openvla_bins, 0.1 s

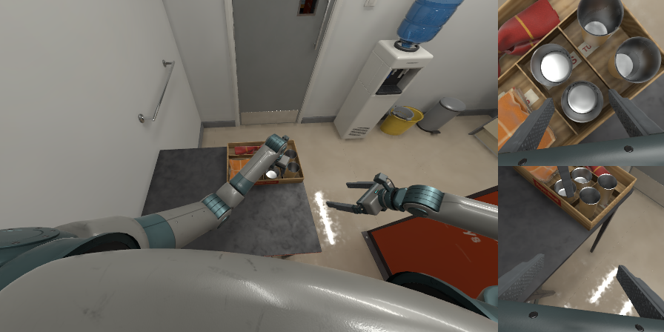R 379 118 689, -34 9 94, 78 -52 33, 126. L 129 19 886, 9 39 92, 88 40 -26, 94. Base. Head 7 57. Camera 1626, 0 -54 -84

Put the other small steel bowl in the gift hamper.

128 128 128 128 128 128 251 125 122 120 128 127 126 204 128 128 128 128 128
